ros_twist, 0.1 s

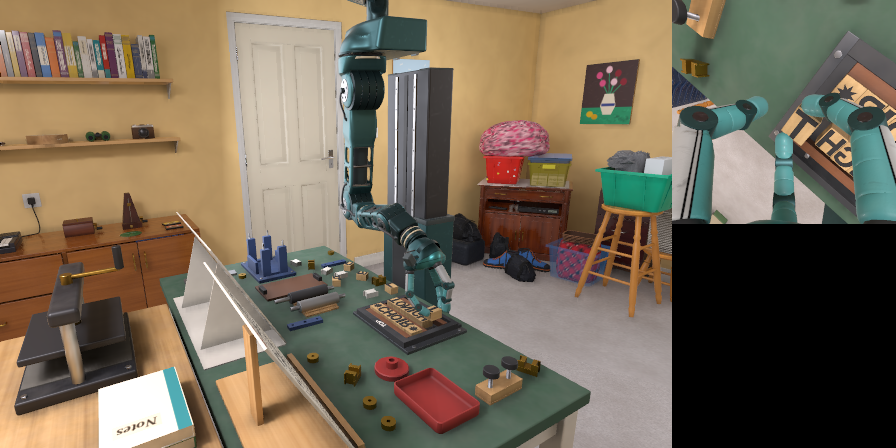R 103 368 88, -3 44 -90, 7 -90 -44, 37, tips 0 -26 153, 24 14 153, -24 14 153. Base. Camera 695 1041 526, -43 -86 -26, -89 45 -3

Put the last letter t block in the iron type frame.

twist: {linear: {x: -0.036, y: -0.033, z: -0.050}, angular: {x: -0.01, y: 0.02, z: -0.10}}
gripper: {position: 0.022}
thumb: {thumb_x: 0.000, thumb_y: 0.000, thumb_z: 0.000}
index: {index_x: 0.000, index_y: 0.000, index_z: 0.000}
middle: {middle_x: 0.000, middle_y: 0.000, middle_z: 0.000}
cmd_vel: {linear: {x: 0.000, y: 0.000}, angular: {z: 0.00}}
